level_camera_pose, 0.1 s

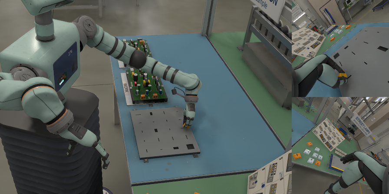R -122 618 562, 0 100 0, 96 0 -27, 81, tips 13 -10 103, 18 89 104, 3 90 105. L 227 1020 1146, -16 99 -2, -17 0 98, 2, tips 11 -27 104, 14 -45 105, 6 -38 52. Base. Camera 1040, 2 60 80, 100 -4 0
R470655390500600500596500473081t500500500i500500500m500500500 L557755537484599498483500598002t500500500i500500500m500500500 B500500500

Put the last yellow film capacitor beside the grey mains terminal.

R469655390 L557754537483598497483500598000t507473488i504522488
